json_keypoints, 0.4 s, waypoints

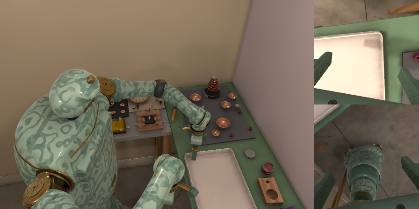R 395 -116 263, 0 0 -100, 0 -100 0, 110. L 474 242 129, 0 0 -100, 0 100 0, 110. Base. Camera 443 -561 1168, -13 71 -69, 98 19 0
{"right": {"points": [395.1, -116.2, 382.8, 395.0, -51.2, 262.8, 395.0, -181.2, 262.8]}, "left": {"points": [474.2, 242.0, 249.0, 474.0, 307.1, 129.0, 474.2, 177.1, 129.0]}, "base": [0.0, 0.0, 0.000]}

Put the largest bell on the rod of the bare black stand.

{"right": {"points": [395.1, -115.8, 382.9, 395.0, -50.9, 262.8, 395.0, -180.9, 262.9]}, "left": {"points": [474.2, 242.3, 249.0, 474.0, 307.3, 129.0, 474.2, 177.3, 129.0]}, "base": [45.3, 28.8, 0.000]}
